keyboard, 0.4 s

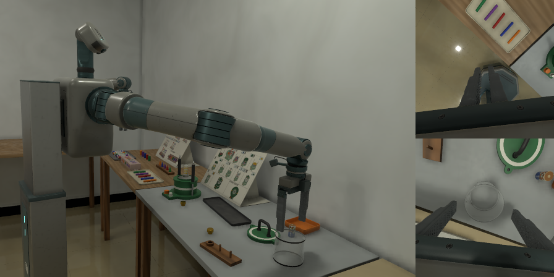R 306 451 1062, 0 100 0, 73 0 68, 122. L -474 270 1871, 0 100 0, 98 0 -19, 16. Base. Camera 1348, 1 16 99, 100 -4 0

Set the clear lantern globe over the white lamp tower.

R> a1 f28 s1
